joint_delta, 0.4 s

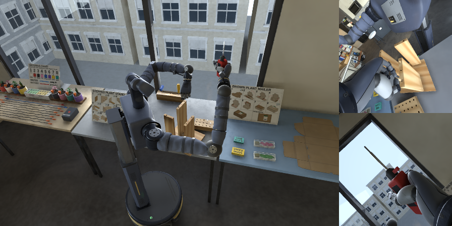R joints 87 38 -43 94 105 -32 69, 548 -49 1533, -15 99 7, 95 13 28, 0, tips 24 33 125, 21 47 113, 6 33 95, -8 32 95, -26 44 104. L joints 99 51 -87 104 -47 87 109, 414 161 1149, 0 0 -100, 59 81 0, 0, tips 18 -36 107, 19 -54 108, 6 -44 65, -10 -42 58, -21 -41 53. Torso joints 757. Base. Camera -78 -1076 2225, 21 71 -67, 93 -35 -8

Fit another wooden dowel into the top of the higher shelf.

R503500499500499498501500t496520495i499486492m501493483r502493490l509492494 L494502501498503497495500t500497498i501503498m500500501r500500501l500501502 B500500500
